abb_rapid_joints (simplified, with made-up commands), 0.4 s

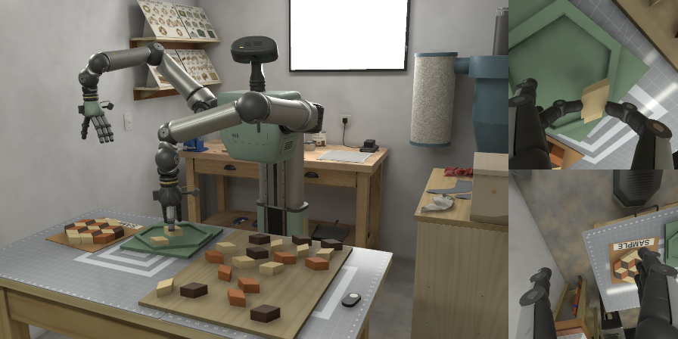R joints -10 137 2 93 -74 45 15, 445 -533 1273, 0 0 -100, 0 100 0, 126, tips 0 -75 145, 23 74 147, 0 74 147, -23 74 147. L joints 104 5 -114 80 -70 17 29, 563 2 1031, 0 1 -100, 72 69 1, 29, tips 0 25 129, 23 -87 141, 0 -22 130, -23 -85 141. Torso joints 835. Base. Camera 1565 1071 1570, -79 -57 -23, -58 81 -2
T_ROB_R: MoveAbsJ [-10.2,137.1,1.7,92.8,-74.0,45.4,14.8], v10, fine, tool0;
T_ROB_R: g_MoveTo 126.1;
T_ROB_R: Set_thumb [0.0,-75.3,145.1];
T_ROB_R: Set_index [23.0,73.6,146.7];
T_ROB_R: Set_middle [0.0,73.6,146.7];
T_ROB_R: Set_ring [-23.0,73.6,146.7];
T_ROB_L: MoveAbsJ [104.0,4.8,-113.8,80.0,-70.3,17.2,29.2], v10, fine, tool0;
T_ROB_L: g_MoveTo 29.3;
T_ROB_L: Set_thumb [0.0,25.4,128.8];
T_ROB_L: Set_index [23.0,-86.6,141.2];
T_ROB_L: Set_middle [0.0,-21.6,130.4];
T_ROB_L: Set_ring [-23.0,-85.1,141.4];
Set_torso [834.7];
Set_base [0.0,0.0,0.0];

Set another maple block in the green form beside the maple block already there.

T_ROB_L: MoveAbsJ [103.2,4.2,-114.3,78.6,-69.9,17.0,29.0], v30, fine, tool0;
T_ROB_L: g_MoveTo 14.8;
T_ROB_L: Set_thumb [0.0,22.5,127.5];
T_ROB_L: Set_index [23.0,-86.5,141.2];
T_ROB_L: Set_middle [0.0,-17.3,128.5];
T_ROB_L: Set_ring [-23.0,-86.0,141.0];
Set_base [0.0,-0.1,0.0];
